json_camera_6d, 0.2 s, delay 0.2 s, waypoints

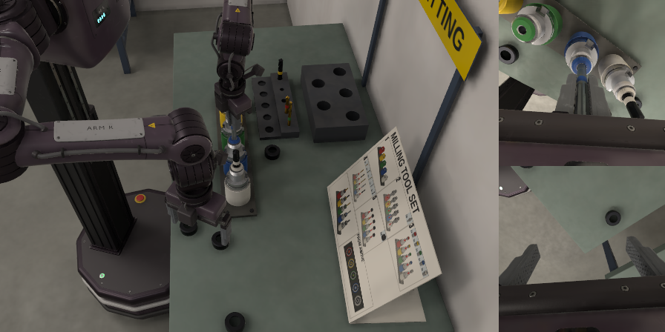R -103 130 1009, 0 63 78, 90 35 -28, 110. L -43 -117 1330, 1 63 78, 56 64 -52, 13. Base. Camera 1174, -1 -63 -78
{"right": {"position": [-0.103, 0.130, 1.009], "rotation": [0.444, -0.695, 0.565, 0.896, 0.345, -0.279], "gripper": 0.110}, "left": {"position": [-0.043, -0.117, 1.330], "rotation": [0.825, -0.444, 0.349, 0.565, 0.641, -0.520], "gripper": 0.013}, "base": [0.000, 0.000, 0.000]}

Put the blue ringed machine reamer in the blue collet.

{"right": {"position": [-0.103, 0.130, 1.009], "rotation": [0.446, -0.693, 0.566, 0.895, 0.346, -0.282], "gripper": 0.110}, "left": {"position": [-0.042, -0.102, 1.349], "rotation": [0.828, -0.439, 0.350, 0.561, 0.638, -0.527], "gripper": 0.000}, "base": [0.000, 0.000, 0.000]}
